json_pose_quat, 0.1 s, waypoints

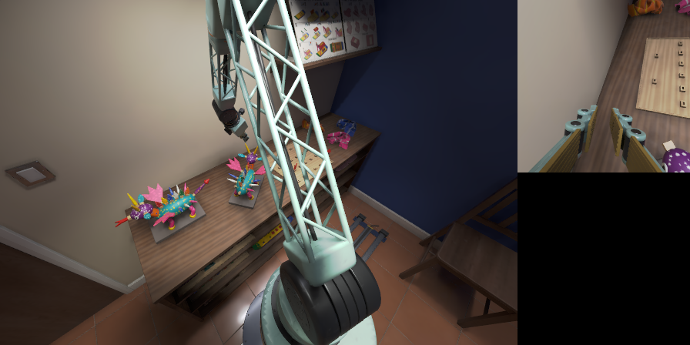R 830 -349 234, 35 -49 -80, -94 -19 -29, 26. Camera 44 159 832, 56 -45 -70, -63 -78 0
{"arm": {"position": [0.830, -0.349, 0.234], "rotation": [0.069, 0.706, -0.633, 0.309], "gripper": 0.026}}

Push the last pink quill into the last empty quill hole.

{"arm": {"position": [0.805, -0.380, 0.224], "rotation": [0.003, 0.685, -0.672, 0.282]}}
